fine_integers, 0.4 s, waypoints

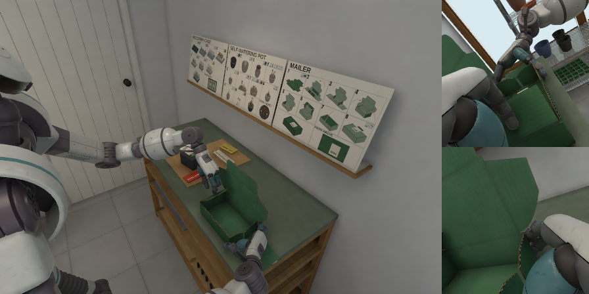R 638 -207 28, 5 84 -53, 100 0 9, 119, tips 20 -20 148, 29 144 144, 6 137 153. L 637 22 108, 1 -15 -99, -10 98 -15, 18, tips 22 -31 153, 23 -85 155, 9 -54 93. Base. Camera 220 -685 866, 47 69 -55, 83 -56 -1
63800,-20696,2846,-15930,-16710,-9694,11900,1993,-1980,14777,2941,14418,14399,625,13695,15288,63691,2152,10784,-1581,31222,-2342,1842,2160,-3053,15312,2258,-8466,15453,885,-5403,9331,0,0,0

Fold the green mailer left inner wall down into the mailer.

63781,-20691,2802,-15930,-16671,-9629,11900,2012,-1324,14993,2940,14364,14428,623,12785,15491,63725,-286,7445,-1437,31163,-2353,1955,2173,-3000,15321,2259,-8657,15542,882,-5403,9341,-6,6,1
